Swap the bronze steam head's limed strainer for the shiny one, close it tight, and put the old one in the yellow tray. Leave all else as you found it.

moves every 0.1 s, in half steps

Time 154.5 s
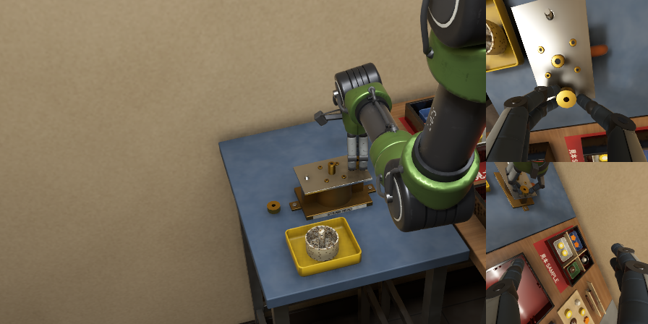C539 R602664501473575561518442580126t500425646i512574647m488574647e648646406 L538717510500600498507502600024t500523645i512482647m488481647e548650408

L504500498500582500500t500490497i500506498m500508497
L503500499500614500500t500486495i500509496m500510496
L503498499500630500500t500487496m500508497
L503498499500636500500t500487496i500510496m500509497
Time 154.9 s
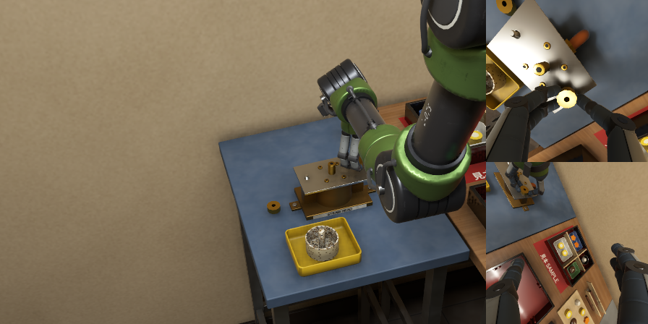C539 R602664501473575561518442580126t500425646i512574647m488574647e648646406 L538718510498600497561503579021t500521644i512483646m488484646e546648413

L501498498501640498500t500487496i500511496
L501498498501640498500m500510497
L501498498501640498500
L501498498498638499500
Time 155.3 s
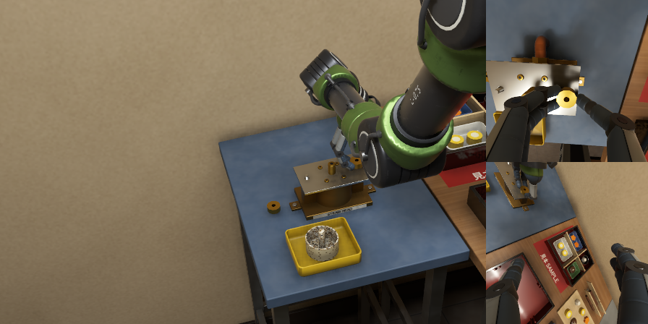C539 R602664501473575561518442579126t500425646i512574647m488574647e648646406 L538718510497600501600503507020t500521644i512483646m488484646e542642426

L501498498498638499500
L501498498497640501500
L502498497499640502500
L502496497499640502500
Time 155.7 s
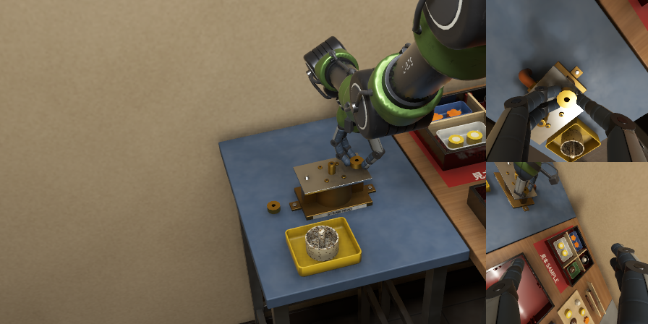C539 R602664501473575561518442579126t500425646i512574647m488574647e648646406 L538718510498600503571503430020t500521644i512483646m488484646e541631441

L502496497499640502500
L501496498499640502500
L501498498499640502500
L501498498498640503500
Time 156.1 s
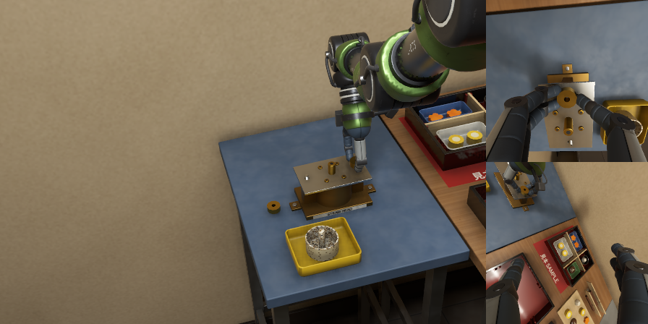C539 R602664501473575561518442580126t500425646i512574647m488574647e648646406 L538718510501600503495503400020t500521644i512483646m488484646e546626446

L501498498500640504500
L501498498501640503500
L501498498501640503500
L501498498502640504500
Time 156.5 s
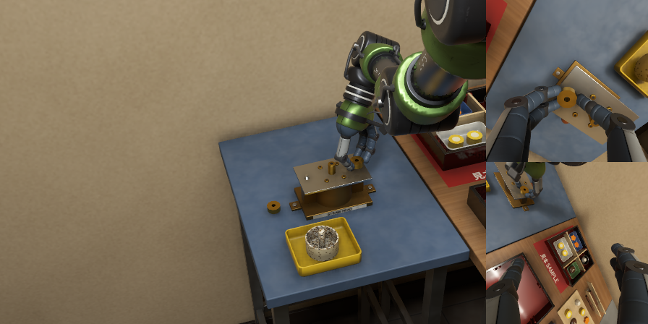C539 R602664501473575561518442580126t500425646i512574647m488574647e648646406 L538718510503600501422503437020t500521645i512483646m488484646e551635438

L501498498502640504500
L501498498502640504500
L501498498503640502500
L501498498503640502500
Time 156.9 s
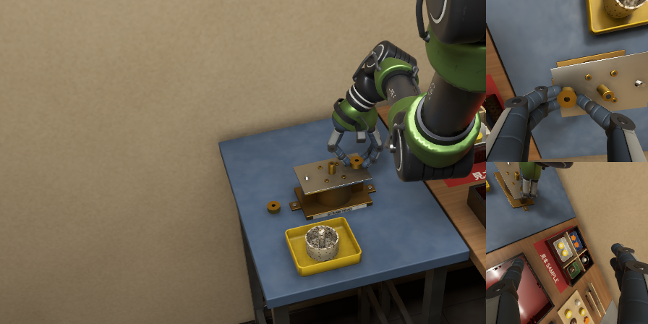C539 R602664501473575561518442580126t500425646i512574647m488574647e648646406 L538718510503600499401504516020t500521645i512483646m488484646e553644423

L501498498503640502500
L501498498503636502500
L501498498503630502500
L500496500504604500500t500493498i500505499m500504499
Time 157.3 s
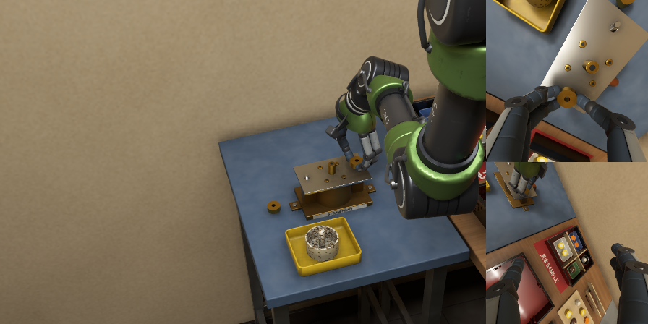C539 R602664501473575561518442580126t500425646i512574647m488574647e648646406 L538718510502600497445504584020t500521645i512483646m488484646e551649411

L500496500504568500500t500499500i500501500m500500501
L500496500504536500500t500502500i500499500m500499500
Lt500503500i500498500m500498500
Lt500504500i500497499m500497499
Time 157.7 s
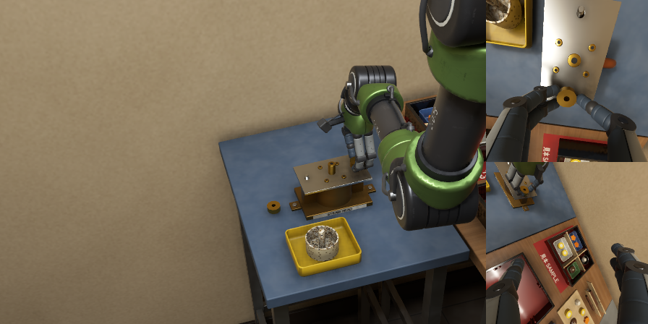C539 R602664501473575561518442580126t500425646i512574647m488574647e648646406 L538718510500600498474502597024t500523645i512481647m488482647e550650409

L500498500500500500500t500504500i500497499m500496499
Lt500501500
Li500497500m500496500
L502498497500478500500m500496500
